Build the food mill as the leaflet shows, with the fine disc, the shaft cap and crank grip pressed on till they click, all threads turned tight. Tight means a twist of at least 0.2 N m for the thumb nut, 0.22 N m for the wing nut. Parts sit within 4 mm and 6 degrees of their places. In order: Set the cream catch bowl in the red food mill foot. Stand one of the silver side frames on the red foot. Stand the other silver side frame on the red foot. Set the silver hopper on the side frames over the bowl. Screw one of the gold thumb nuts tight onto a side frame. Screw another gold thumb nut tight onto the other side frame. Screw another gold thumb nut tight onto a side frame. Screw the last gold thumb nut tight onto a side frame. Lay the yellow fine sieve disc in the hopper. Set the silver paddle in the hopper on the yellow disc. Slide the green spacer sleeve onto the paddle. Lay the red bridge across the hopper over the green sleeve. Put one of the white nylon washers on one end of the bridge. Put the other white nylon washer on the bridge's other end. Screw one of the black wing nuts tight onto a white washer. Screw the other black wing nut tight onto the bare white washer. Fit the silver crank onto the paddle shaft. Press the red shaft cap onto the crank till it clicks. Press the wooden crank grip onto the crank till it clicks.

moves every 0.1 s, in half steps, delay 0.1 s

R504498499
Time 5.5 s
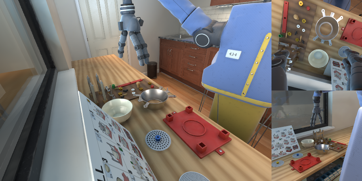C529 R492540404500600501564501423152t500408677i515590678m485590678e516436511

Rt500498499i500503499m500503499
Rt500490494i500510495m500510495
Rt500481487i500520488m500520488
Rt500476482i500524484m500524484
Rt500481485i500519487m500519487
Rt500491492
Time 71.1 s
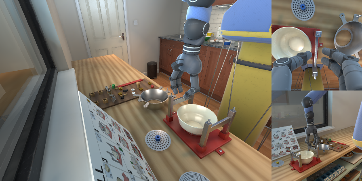C529 R546575376496600507457492590029t500473676i515525678m485525678e502432445

R499486504t500475500i500525500m500525500
R497486507t500474500i500527500m500527500
R494488510t500474500i500527500m500527500
R493488512t500474500i500526500m500526500
R489490515t500473500i500524500m500522500
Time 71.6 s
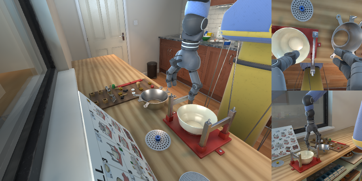C529 R545572378496600507457492590107t500434677i515564678m485564678e501430448

R488492517500500498500t500477499i500522499m500522499
R486494520498500499500t500477493i500527492m500527492
R485494522t500477487i500527486m500528486
R483496525498500500500t500485490e493494539
R481496525t500489493
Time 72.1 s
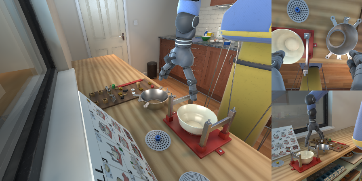C529 R541571383497600506457493590152t500396668i515604669m485604669e500429456

R479498525498500499500t500496497
R479500525t500497498
R478502528498500499500
R481502525
R481504525498500500500
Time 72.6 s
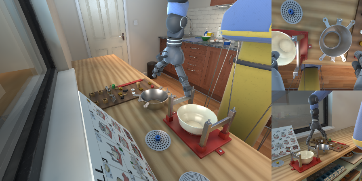C529 R534571390498600504457496590152t500388663i515611664m485610664e498428467

R481504525498500499500
R481504525498500499500
R482506527
R481508525498500500500
R483508523
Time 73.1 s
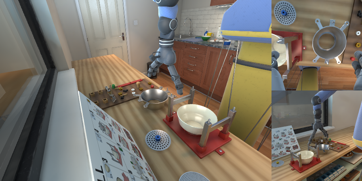C529 R529573397499600502457498590152t500388663i515611664m485611664e497430478

R485508522498500499500
R486508520e497524546
R486508518498500500500e497532546
R487508515498500500500e498534542
R491510514
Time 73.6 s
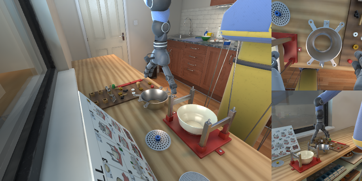C529 R524576402500600500457500590152t500388663i515611664m485611664e496435488

R492510510
R494508508
R497508507
R499508504
R500508502
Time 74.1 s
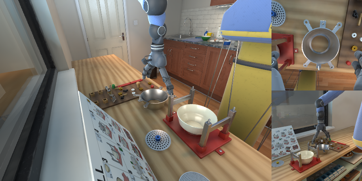C529 R522579405500600500457500590152t500388663i515611664m485611664e496438493

R502506501
R502504501
hold
R504500499
hold
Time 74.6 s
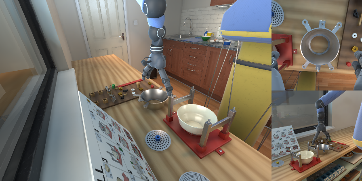C529 R521581405500600500457500590152t500388663i515611664m485611664e496440493

hold
R497510503
R489524507500502500500
R491538506
R497546503
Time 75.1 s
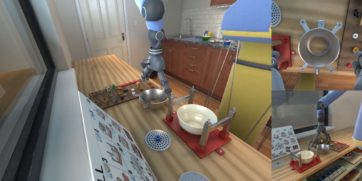C529 R520585406500600500458500591152t500388663i515611664m485611664e496442493

R502552501
R502548500
R503542497e499546502
R503532497t500505504i500496504m500496504e500552516
R504518501t500513509i500488509m500488509e501540520
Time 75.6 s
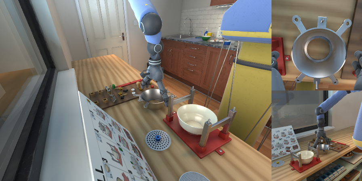C529 R520597406500600500458500591152t500388663i515611665m485610665e495451492

R504504499t500513509i500487509m500487509e499516515
Rt500512508i500486509m500486509e499502504
Rt500510506i500487506m500488506
Rt500510504i500488504m500488504
Rt500509502i500501500m500501500
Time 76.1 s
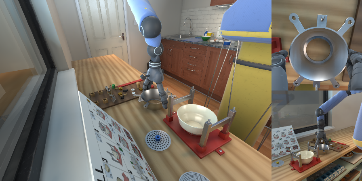C529 R520599406500600500458500591152t500406675i515593676m485593676e495456493

Rm500505498
Rt500498499i500493502m500493502
Rt500506503i500480506m500480506
Rt500519506i500472507m500472507
Rt500526508i500476506m500476506
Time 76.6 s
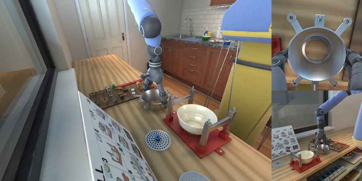C529 R520599407500600500458500591152t500410676i515585679m485585679e495456493

Rt500533508i500475503m500475503
Ri500476503m500476503
Rt500532508
Rt500531508
hold
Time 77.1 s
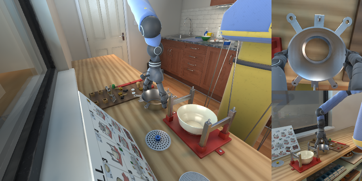C529 R520599406500600499458501591150t500410677i515582678m485582678e495456494

hold
R502480500
R504458499
R503428497500506502500
R507404494500516500500
R514386489500532500500e504444509
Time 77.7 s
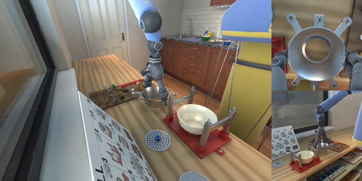C529 R520592406500600499459500591150t500409677i515582678m485582678e495452495

R521378476500550500500e504440499
R530380464502562500500e502440483
R540386453502568500500e502444467
R552398440502570500500e502450446
R562412432500568500500e504460429
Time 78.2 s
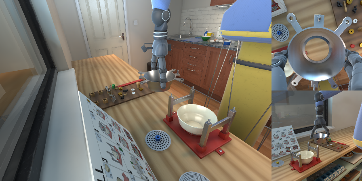C529 R525563400499600499503501600150t500409677i515582678m485582678e496436493

R572430421500568500500e510440403
R578448414500568500500e516440385
R583472406500570500500e515468381
R585498406498568500500e515500381
R580528413498566499500e523498379
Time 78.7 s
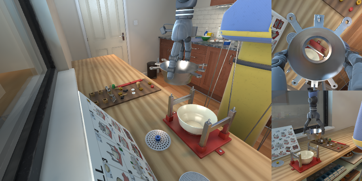C529 R543547379498600499561501579150t500409677i515582678m485582678e499423467

R572552421498562499500e524516383
R554570442498544500500e516548410
R538578460498526500500e505570441
R522568480498512499500e501560469
R511548493
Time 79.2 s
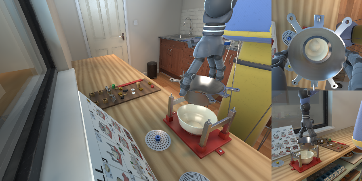C529 R558562361498600500590502543150t500409677i515582678m485582678e504431439

R502522500
hold
R504496499
hold
hold
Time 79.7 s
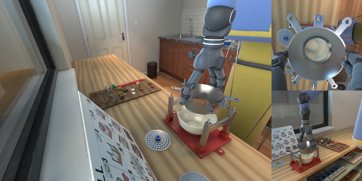C529 R559569360499600499591502542150t500409677i515582678m485582678e504436437

hold
R493498487
R486500475499500502500
R488506476
R496510484
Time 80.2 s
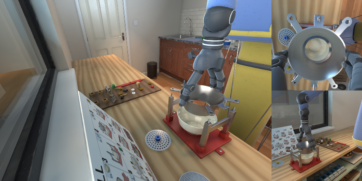C529 R558569357498600499591502542149t500409677i515582678m485582678e504436436

R501508494
Rt500533508i500479504m500479504
hold
hold
hold
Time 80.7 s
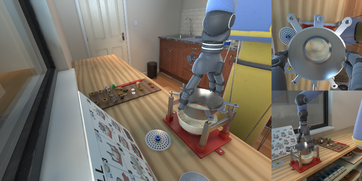C529 R556571356498600498591503542149t500410677i515582678m485582678e504438435

R504498499500500502500
R504500499
R504502499
R504502499
R504502499
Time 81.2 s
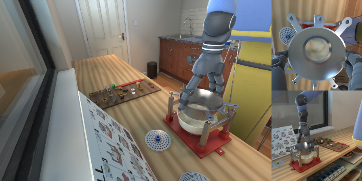C529 R557572355497600499591503542149t500410677i515582678m485582678e505438434

R502502500
R502504500
R504506499
R504506501
R502504501
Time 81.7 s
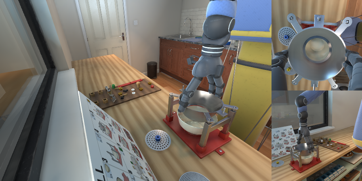C529 R557574355497600499591503542149t500410677i515582678m485582678e505440434

R502502500
R504500499
R504500499
R504502499
hold
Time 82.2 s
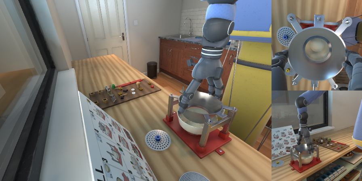C529 R557576356497600499591503542149t500410677i515582678m485582678e505441434

hold
R502496500
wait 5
R504498501t500518506i500488503m500488503
R504496501t500502501i500499501m500499501
Rt500499500i500501500m500501500
R504494499t500498499i500502500m500502500
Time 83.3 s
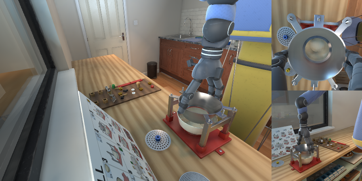C529 R557576356497600498591503542152t500408676i515584678m485584678e504441434

Rt500498499i500503500m500503500
R502492500t500494497i500509499m500508500
R502484500t500485490i500517493m500517493
R502472500t500488492
R504458499t500496497m500509495
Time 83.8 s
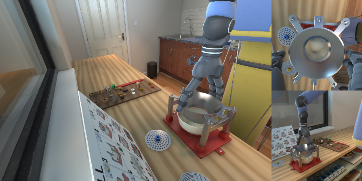C529 R557574356497600498591503542152t500397670i515597674m485597674e504440434

R502450500
R499448504
R494454516t500512508i500496503m500496503
R483464531i500488507m500487507
R474474545500498500500t500512506i500488507m500487507e485476559
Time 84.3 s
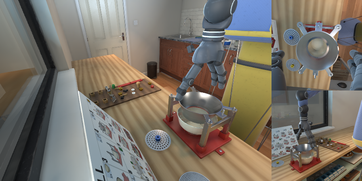C529 R555562358497600498591503542152t500401673i515601672m485600672e504433438

R465486560502496500500t500511502i500488504m500488504
R459496569502494500500i500489502m500490502
R459506571502492500500t500502500i500488501m500487501
R457508572500492500500i500488500m500488500
R459512571502492500500t500504500i500489500m500490500e484506588
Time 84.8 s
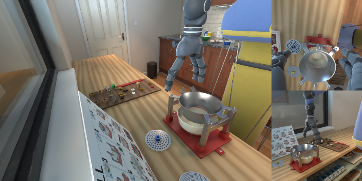C529 R545561374498600498588503547143t500413677i515580679m485579679e499430456

R459516569502492500500t500511500i500489500m500490500e487506585
R459518569502490500500t500511500i500489500m500490500e492508580
R459518569502490500500t500510500i500489500m500490500
R461520569500490500500t500509500i500489500m500490500
R458522567500490500500t500509500i500489500m500489500
